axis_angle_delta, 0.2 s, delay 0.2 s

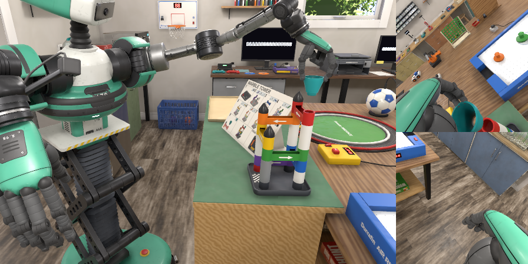R 561 -349 1073, -8 33 -94, 85 -47 -24, 96, tips 15 -12 123, 21 106 124, 4 106 125, -13 107 122, -28 104 102. L 682 385 1170, 1 0 -100, -86 -51 -1, 49, tips 15 -13 124, 24 -76 125, 7 -78 125, -10 -43 56, -22 -42 51. Base. Camera 944 -488 1338, -59 71 -38, 77 64 0

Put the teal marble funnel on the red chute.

right position: 0.0 0.0 0.0
left position: 0.3 0.0 -4.1; rotation: 0.00 0.03 -1.00 0.5; gripper: 3.4; thumb: 0.3 -3.2 -0.8; index: -0.2 1.4 -0.3; middle: -0.1 1.7 -0.5; ring: 0.0 0.0 0.0; little: 0.1 0.1 0.1
base: 0.0 0.0 0.0
